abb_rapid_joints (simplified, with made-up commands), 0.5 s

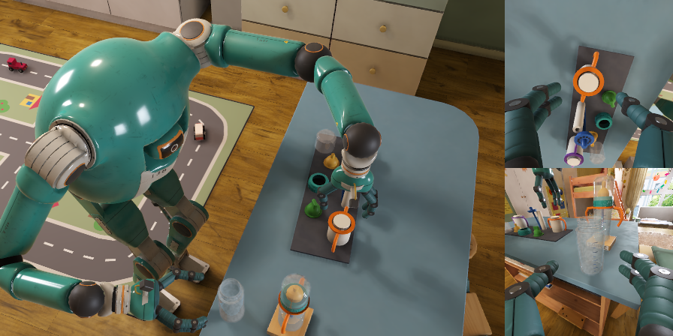R joints 1 36 24 132 87 -44 50, 440 -272 872, 76 61 -22, 62 -78 0, 90, tips 0 -54 145, 12 53 146, -12 53 146. L joints 118 40 -72 64 -86 97 -106, 616 79 936, 0 1 -100, -91 -42 -1, 80, tips 0 49 145, 12 -48 146, -12 -48 146. Torso joints 389. Base. Camera 784 -602 1893, -34 54 -77, 84 54 0
T_ROB_R: MoveAbsJ [1.1,36.2,23.6,132.0,87.2,-44.2,49.8], v10, fine, tool0;
T_ROB_R: g_MoveTo 89.9;
T_ROB_R: Set_thumb [0.0,-54.2,145.4];
T_ROB_R: Set_index [11.5,52.8,146.5];
T_ROB_R: Set_middle [-11.5,52.8,146.5];
T_ROB_L: MoveAbsJ [117.9,40.0,-72.1,63.6,-86.1,96.9,-105.7], v10, fine, tool0;
T_ROB_L: g_MoveTo 80.2;
T_ROB_L: Set_thumb [0.0,49.0,145.3];
T_ROB_L: Set_index [11.5,-48.3,146.5];
T_ROB_L: Set_middle [-11.5,-48.3,146.5];
Set_torso [389.3];
Set_base [0.0,0.0,0.0];

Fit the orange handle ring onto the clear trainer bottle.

T_ROB_R: g_MoveTo 90.2;
T_ROB_R: Set_thumb [0.0,-54.3,145.1];
T_ROB_R: Set_index [11.5,52.9,146.4];
T_ROB_R: Set_middle [-11.5,52.9,146.4];
T_ROB_L: MoveAbsJ [117.0,40.0,-72.4,64.0,-86.5,96.0,-105.5], v30, fine, tool0;
T_ROB_L: g_MoveTo 80.8;
T_ROB_L: Set_thumb [0.0,49.4,145.3];
T_ROB_L: Set_index [11.5,-48.6,146.5];
T_ROB_L: Set_middle [-11.5,-48.6,146.5];
Set_base [0.0,0.1,0.0];
